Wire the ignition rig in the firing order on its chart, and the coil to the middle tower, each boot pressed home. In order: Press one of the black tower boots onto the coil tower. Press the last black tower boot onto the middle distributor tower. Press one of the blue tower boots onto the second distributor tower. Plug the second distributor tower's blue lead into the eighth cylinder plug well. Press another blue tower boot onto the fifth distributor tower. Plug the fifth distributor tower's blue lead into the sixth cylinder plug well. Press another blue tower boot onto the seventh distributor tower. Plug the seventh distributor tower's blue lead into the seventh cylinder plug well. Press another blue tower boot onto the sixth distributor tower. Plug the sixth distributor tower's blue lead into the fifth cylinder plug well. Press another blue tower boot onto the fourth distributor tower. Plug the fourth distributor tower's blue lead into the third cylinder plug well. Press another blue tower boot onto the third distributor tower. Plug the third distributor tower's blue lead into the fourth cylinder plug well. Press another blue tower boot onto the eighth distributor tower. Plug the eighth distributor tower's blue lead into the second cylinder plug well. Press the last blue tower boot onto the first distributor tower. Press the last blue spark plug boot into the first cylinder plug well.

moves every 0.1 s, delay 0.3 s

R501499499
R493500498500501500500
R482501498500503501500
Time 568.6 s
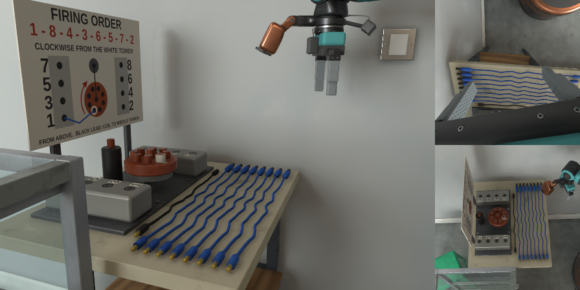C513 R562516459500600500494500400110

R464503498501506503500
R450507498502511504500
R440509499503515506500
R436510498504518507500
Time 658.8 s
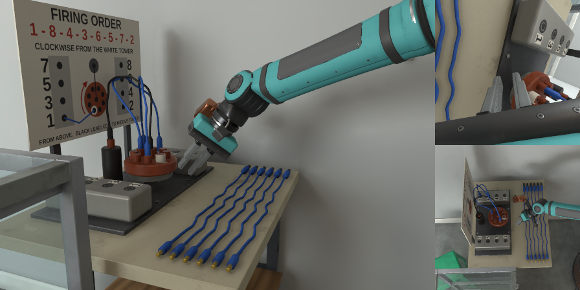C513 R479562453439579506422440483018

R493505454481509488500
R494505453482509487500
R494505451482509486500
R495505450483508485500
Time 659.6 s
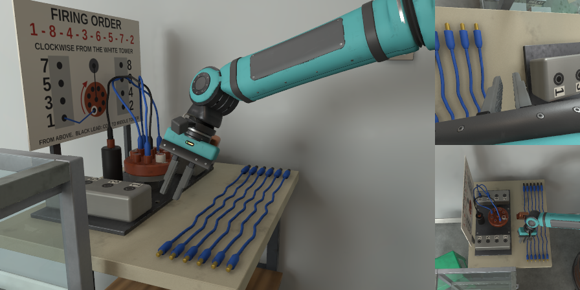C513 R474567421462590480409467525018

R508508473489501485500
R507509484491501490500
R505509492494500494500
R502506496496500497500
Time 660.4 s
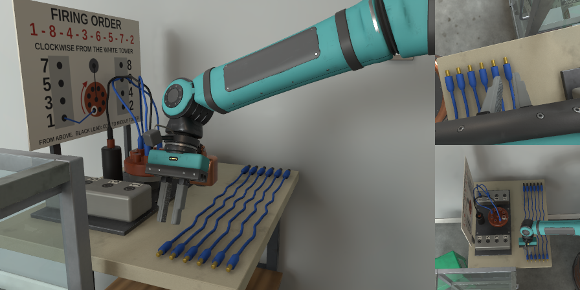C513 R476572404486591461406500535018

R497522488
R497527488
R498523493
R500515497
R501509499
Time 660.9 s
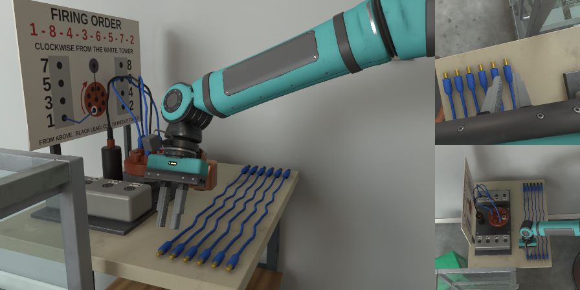C513 R476576402486591460406500535018

R501504499
hold
hold
R501499499500500500482
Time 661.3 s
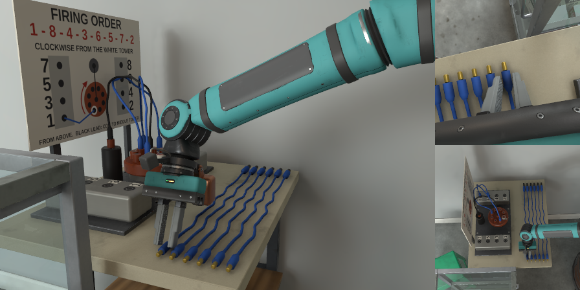C513 R475582400485591460406500535018

hold
hold
hold
hold
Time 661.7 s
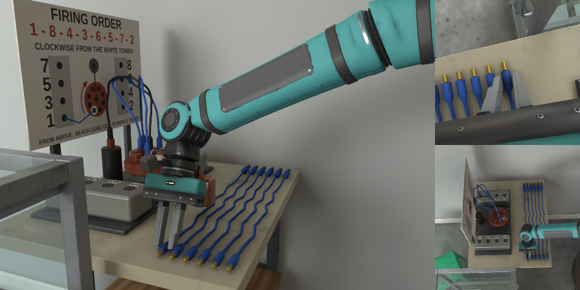C513 R475583400486591460406500535013

hold
R501490500503499500500
R501480501506497501500
R502466504511495501500
R503456506514494502500
R504448508517493502500
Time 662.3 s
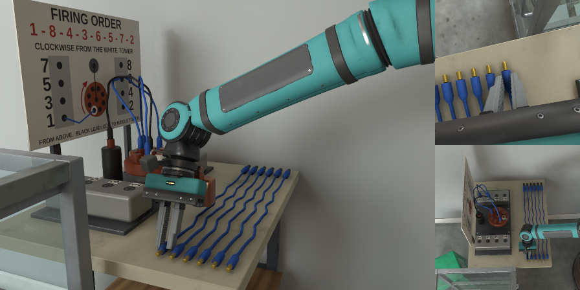C513 R475583401486591461406500534012

R505445509519492503500
R505443509521491503500
R505443509521491503500
R506443506522492504500
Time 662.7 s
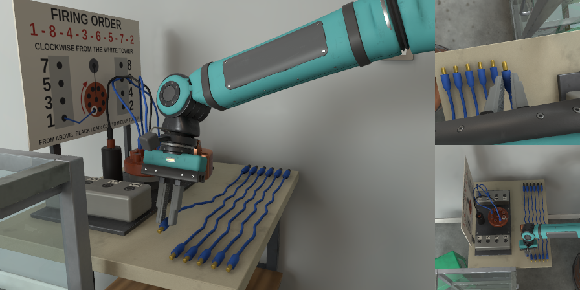C513 R476570403486595474404494528012

R506447507522493504500
R507457516522494504500
R505471529522495503500
R503489545522496502500
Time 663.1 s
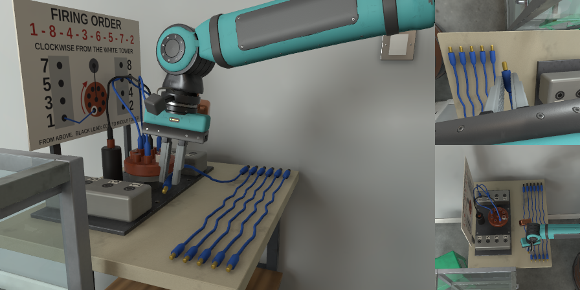C513 R477551406485599496402485515012

R501503557523495500500
R498512563523494499500
R496515565523493499500
R494515564523493499500
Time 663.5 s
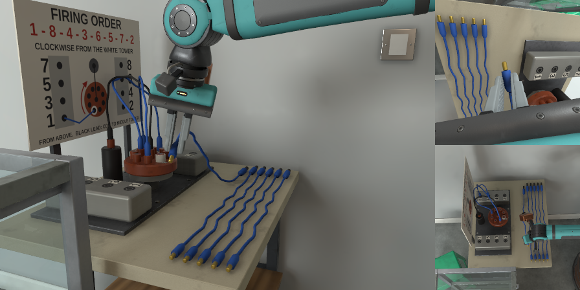C513 R479539414480596521402479503012

R493512563522492499500
R490508560522492499500
R488506559522491500500
R486502557522490500500
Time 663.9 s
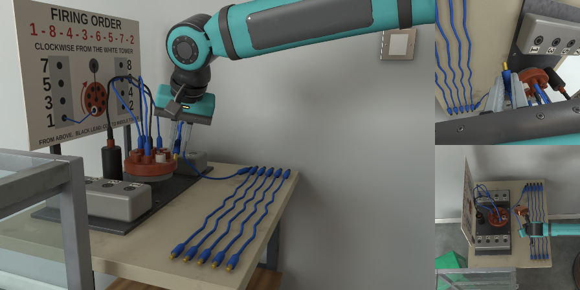C513 R478544437479588543402482490012

R485499555521489501500
R484497554521489501500
R483496552521489502500
R482497552520489502500
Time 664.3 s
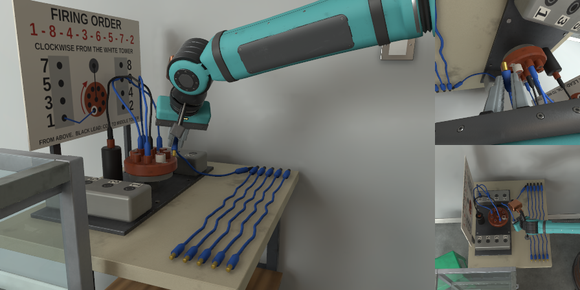C513 R474546457475574562404487476012

R481497549519489502500
R484500541516490502500
R487503530513492502500
R492504518509495502500
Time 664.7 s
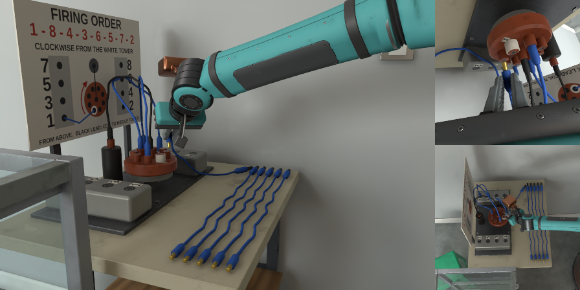C513 R468545476465558574408494461012

R496504510505497502500
R498502504503498501500
hold
hold
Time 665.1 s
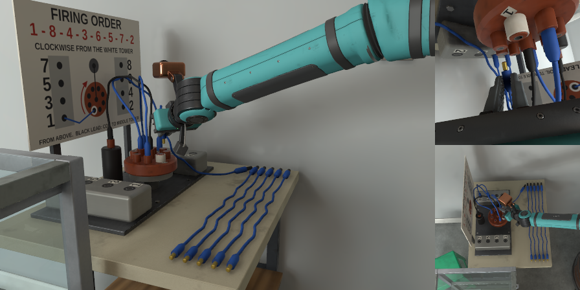C513 R463546488457545578412500452012

hold
hold
hold
R502499498
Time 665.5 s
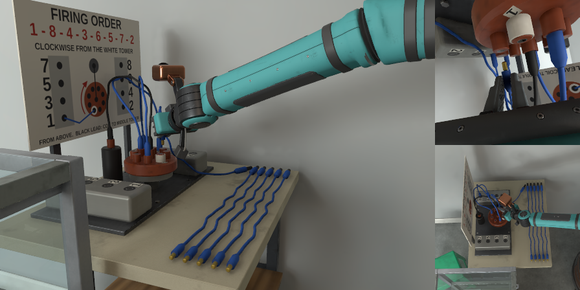C513 R462547489455542579413500450012

hold
R502500498501500501500
R502501499
R501503499
R501504499
R501505499
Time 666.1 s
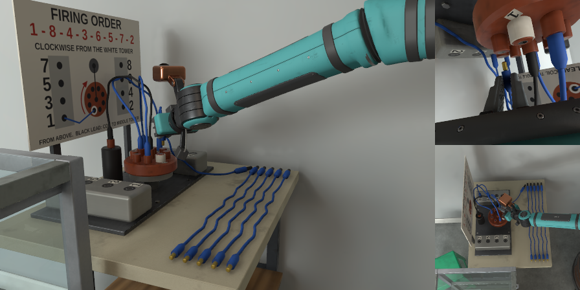C513 R462547489455542579413500450012

R500505499
R500503500
R500501499
R501501498
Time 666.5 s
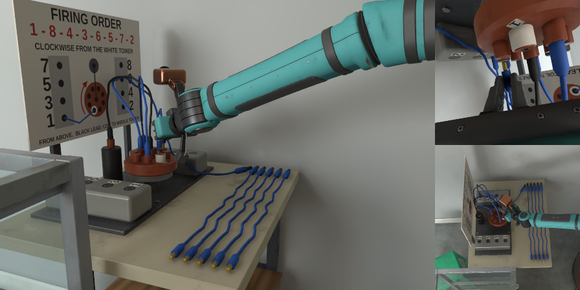C513 R462549489455541579413500450012

R502502498
R503502499
R503502500
R502504500
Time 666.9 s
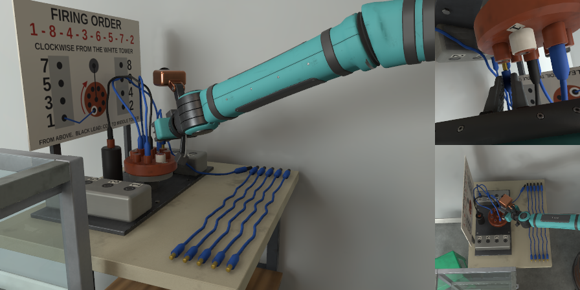C513 R462550489455541579413500450012

R501506499499501499500
R501507499
R501507499
R501508499
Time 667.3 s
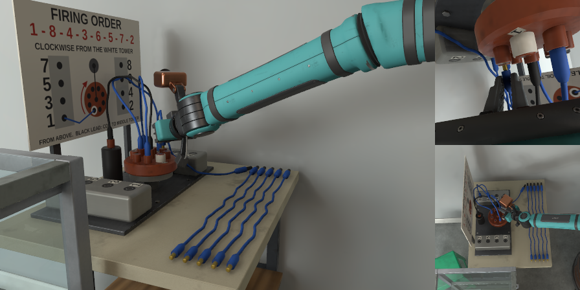C513 R462551489454541579414499450012

R501510499
R501511500
R501512500
R501512500
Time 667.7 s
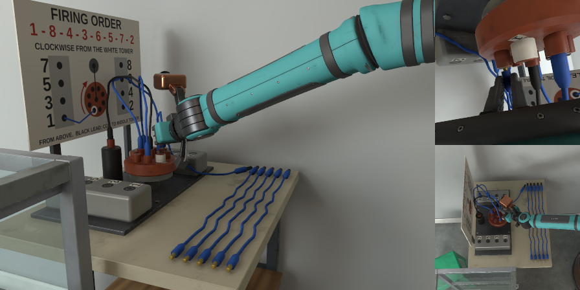C513 R462552489454540579413500450012

R501514500
R501499500500500500500
R501499500498500499500
hold
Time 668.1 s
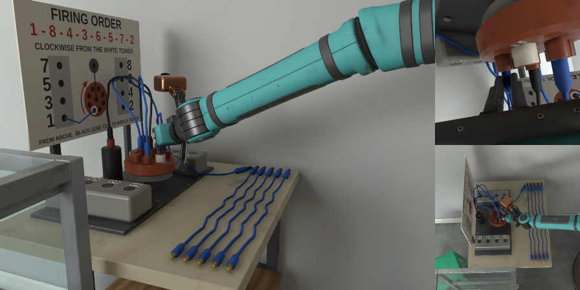C513 R462553489454539580413500450012

hold
hold
hold
R501497500
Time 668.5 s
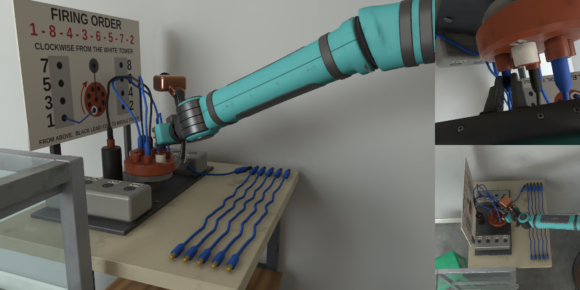C513 R462553489455541579413500450012

R501496500
hold
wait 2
R501498499
hold
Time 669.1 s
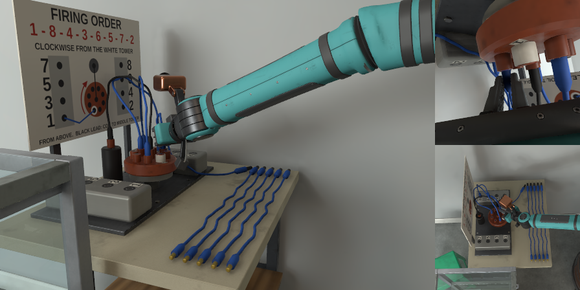C513 R462553489455542579413500450012

hold
R501498499500500500500
R501498499500500500510
R501498499500500500506
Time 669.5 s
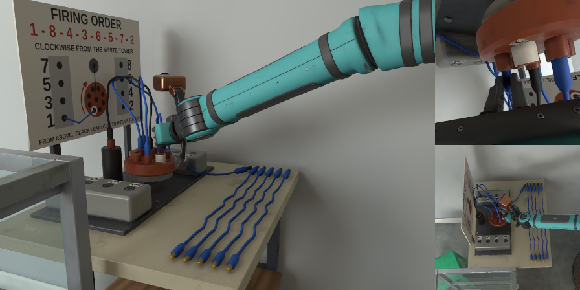C513 R462553489455541579413500450012

hold
hold
R502497497500500499500
R506495492500499498500
R511493484500498495500
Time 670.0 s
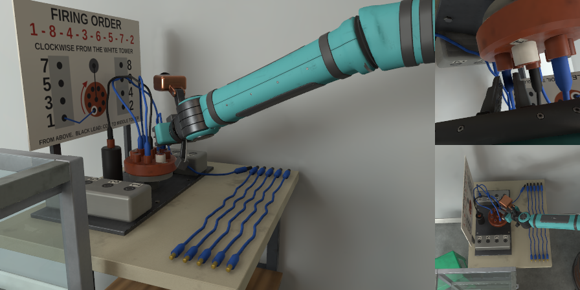C513 R462553489455541579413500450018

R518493474501496492500
R524494466502494488500
R532497460503492484500
R538500458503492481506
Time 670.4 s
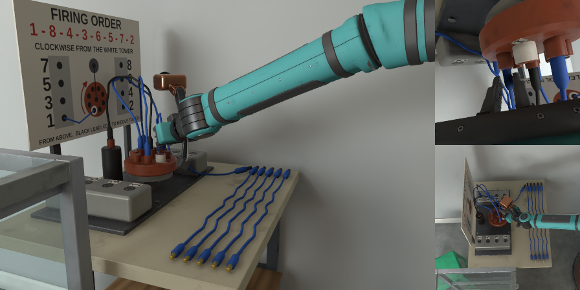C513 R464552487455543578414502449018

R543503461503492479500
R547504467503492478500
R550503477503493477500
R552500487502494477500
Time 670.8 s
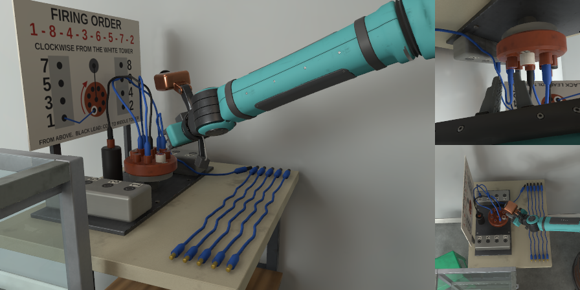C513 R473551474456548576420518443024

R552497499501496478500
R550494510501496478500
R548493519500497478500
R544491526499497478500
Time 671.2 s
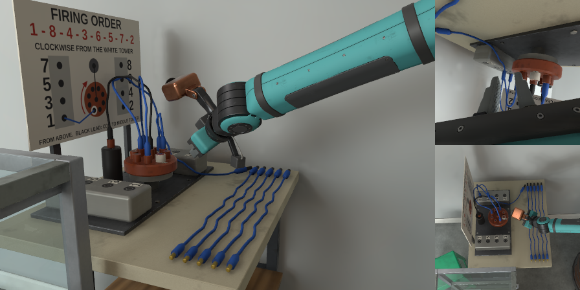C513 R490553465464556575433540438024

R540490533497497479500
R534489540496497479500
R527488546494497479500
R519488551493496479500
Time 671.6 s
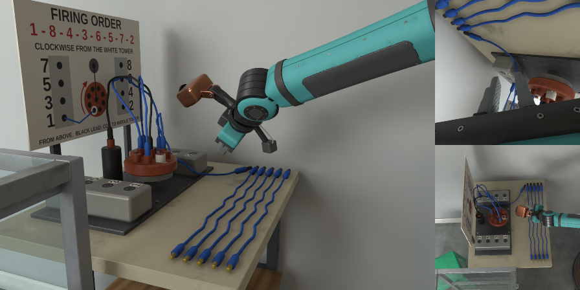C513 R506551470476563574448556435024

R510490556491495480500
R502492558490493480500
R495495558488492481500
R490498554488490482500
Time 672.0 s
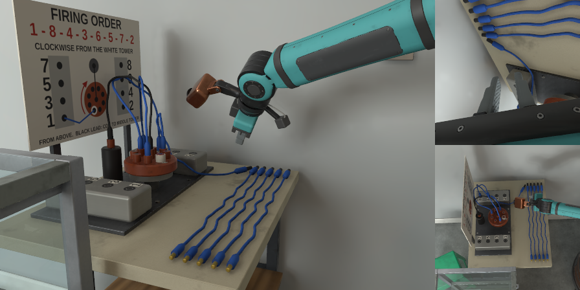C513 R516547486490572568466562429024

R488501550488489483500
R488504543489487484500
R492508535490486485500
R496512526491485485500
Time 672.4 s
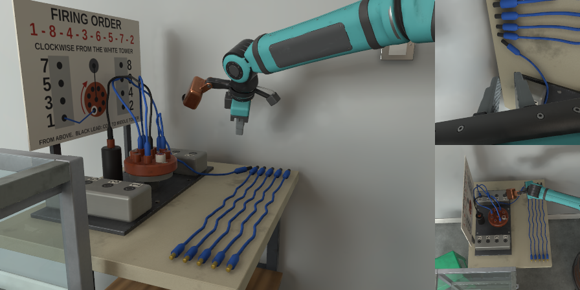C513 R515546506502582557487557419024

R501515517493483485500
R504517510494482485500
R507517504496482486500
R509518500496482486500
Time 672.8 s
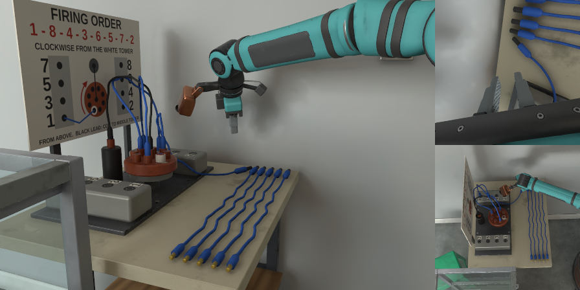C513 R512549519509588547511546412024

R510519498496482486500
R510520496496481486500
R510522496497481487500
R509523495498482487500
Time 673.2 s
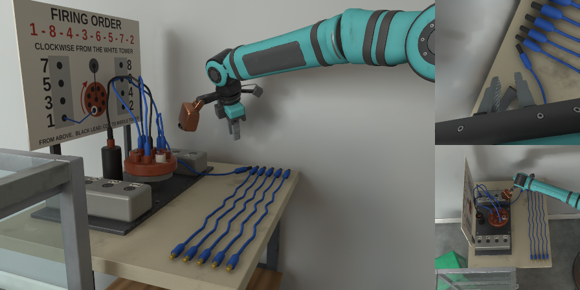C513 R514555522515589544538536415024

R507522495499485488500
R505521496499488490500
R503517498500493494500
R502512499500496497500
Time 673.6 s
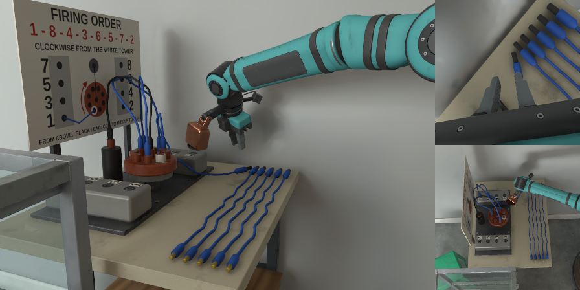C513 R517563521520588544561524425024

hold
hold
hold
hold
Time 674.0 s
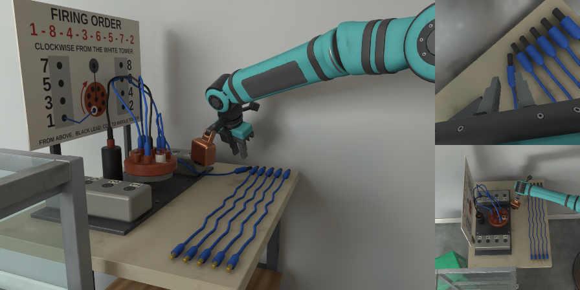C513 R518570520523586546571518432024

hold
R500504501497499498503
R500510502492498496500
R500517505487497494500
R501521505485496494500
R501521504489497495500
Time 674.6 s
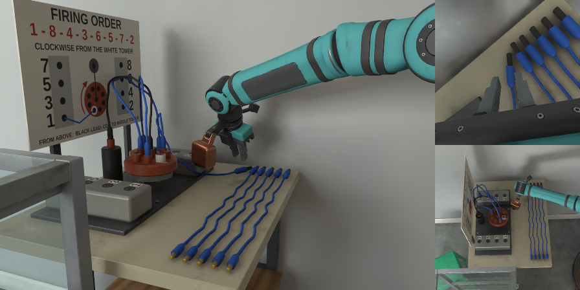C513 R518571520523586546572517432028

R501519502
R501513500
R501508499
hold
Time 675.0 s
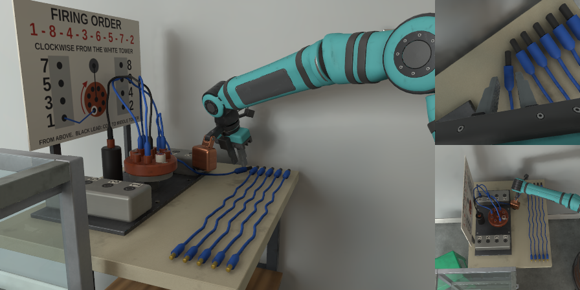C513 R518578522527590533575502434027

hold
hold
R501499499500500500472
hold
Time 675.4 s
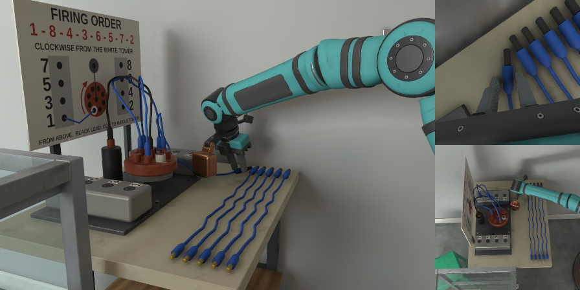C513 R518582522528590532575500434027

hold
hold
hold
hold
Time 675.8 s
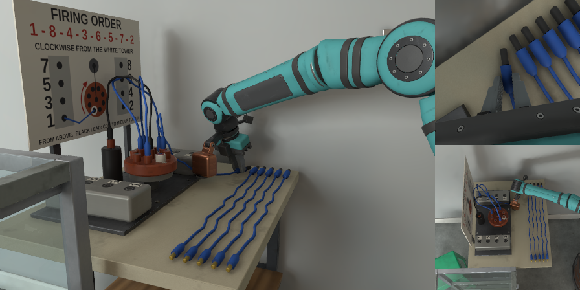C513 R518582522528590532575500434015

R501490498500501502500
R502479497500502503500
R505464493501503506500
R508453488501504507500
R511444482502505508500
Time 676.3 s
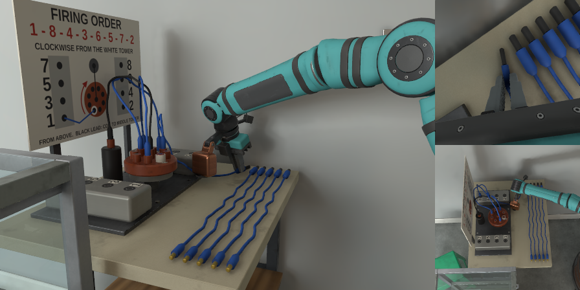C513 R518581522528591532575500434010

R512438477503505509500
R513437473504505510500
R514437470504505511500
R514439467503505511500
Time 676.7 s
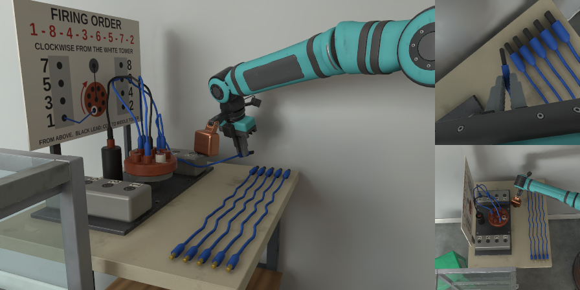C513 R520566518522592532571507430010

R514441465502506511500
R513443461501506512500
R512444458501506512500
R511446455501507513500
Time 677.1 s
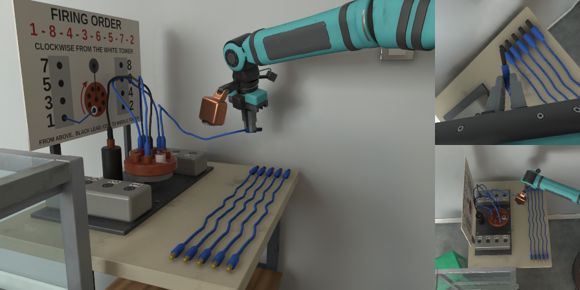C513 R524545508512593535565519427010

R509449452501507513500
R508454448501508514500
R506457444501508514500
R503461441500509515500
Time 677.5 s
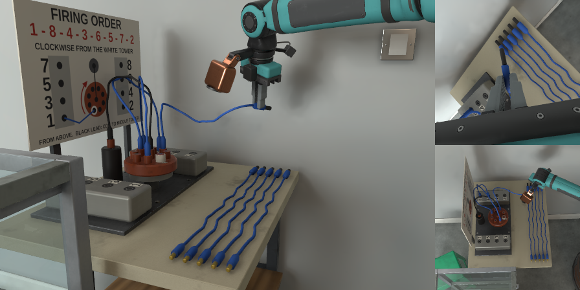C513 R528526494501593536555530422010

R500464439500509516500
R495468437499509517500
R491471436499510518500
R484475436499510518500
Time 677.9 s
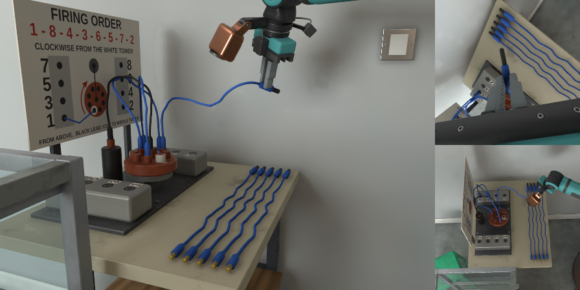C513 R529512475489592538541539418010

R478478437499511519500
R469482440499511519500
R461484444499511520500
R451488452499511520500
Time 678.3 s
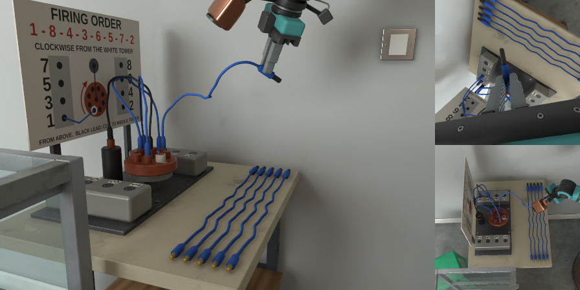C513 R525502453475588540522545413010

R443490461499511520500
R436492472499511519500
R432494482499511518500
R430496490500511518500
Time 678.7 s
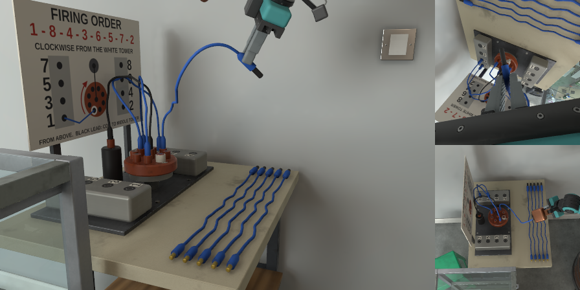C513 R511498435462581544499547412010

R430497496500511517500
R429499501500510517500
R429500505500510516500
R429503509501510516500
